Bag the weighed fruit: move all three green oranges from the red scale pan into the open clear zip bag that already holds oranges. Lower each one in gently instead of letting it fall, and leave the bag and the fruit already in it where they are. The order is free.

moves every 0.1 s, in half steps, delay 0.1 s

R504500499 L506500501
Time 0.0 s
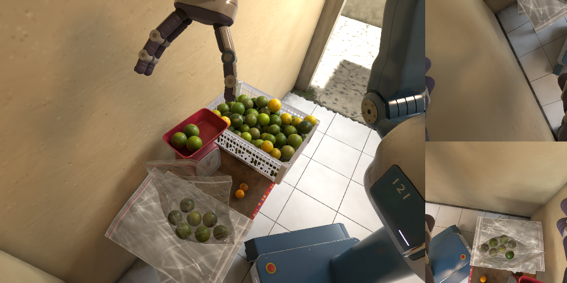C552 R490566331475574438407500538126t500425646i512574647m488574647e591528378 L510584231462591517586528542126t500575645i512426647m488426647e617526238

R504500502 L504500499
R504516502e449530481 L504514499e449532495
R506532501e449548481 L504530499e449550495
R504544502e452556482 L503544501e449558495
R504552502e451554484 L503552501e448556494
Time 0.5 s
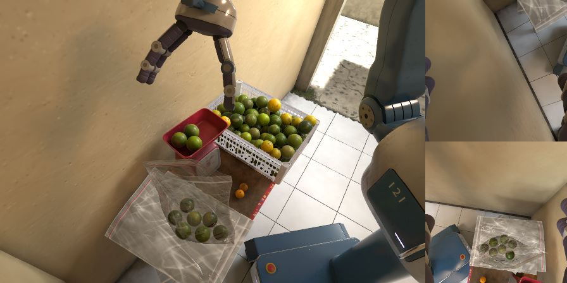C552 R490571330475574438407500538126t500425646i512574647m488574647e591532378 L510589231462591517586528542126t500575645i512426647m488426647e617529238

R504546502e453554483 L504546502e449554495
R504538502e452554482 L506540501e451554494
R506536501e452552482 L504538499e451554494
R506538501e452552482 L504538499e451554494
R503534501e453552480 L504534499e452554496
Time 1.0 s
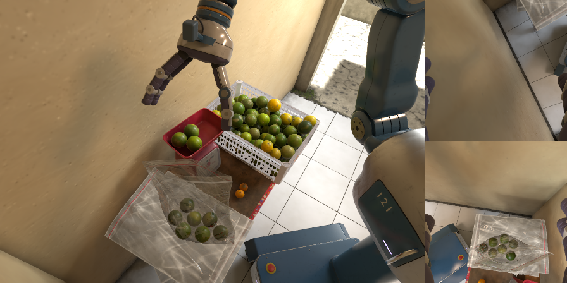C552 R490584331475574438407500538126t500425646i512574647m488574647e591543378 L510602231462591517586528542126t500575645i512426647m488426647e617541237

R504526502e452552479 L503524501e453554498
L504510502
L506500501
hold
hold
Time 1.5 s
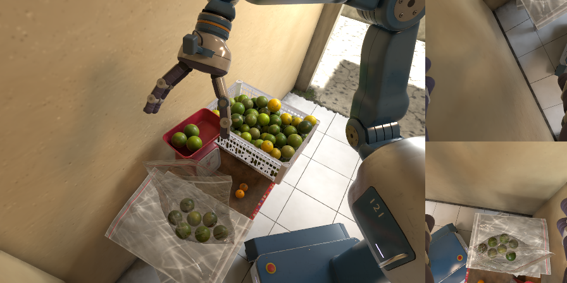C552 R490588331475574438407500538126t500425646i512574647m488574647e591550378 L510606231462591517586528542126t500575645i512426647m488426647e617548238

hold
R503510508503504498500t500505500i500494500m500494500
R502524518507510496500t500512500i500488500m500488500
R502540532513516491500t500511500i500489500m500489500
R502552542518522488500t500510499i500490499m500490499
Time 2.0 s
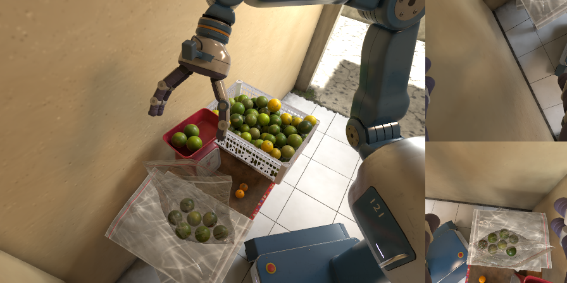C552 R490592333474577442409501542114t500433646i512565647m488565647e591550378 L510606231462591517586528542126t500575645i512426647m488426647e616548238

R500560548520526487500t500507500i500489500m500489500
R499562549520528487500t500506500i500489500m500489500
R500566550523528487500t500506500i500488500m500488500
R501570552523528485500t500506500i500489500m500489500
R499570553524528486500t500507500i500490500m500490500
